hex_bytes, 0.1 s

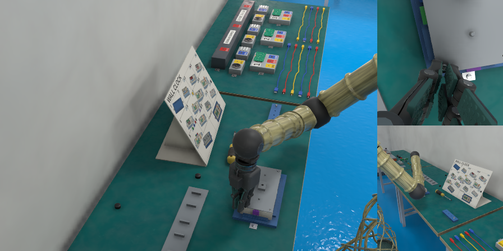R 167 1040 1043, -1 100 -1, 72 0 -70, 7. Base. Camera 1105, 0 58 81, 100 0 0

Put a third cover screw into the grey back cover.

7FE7D180180A7FBAACFFF800800800
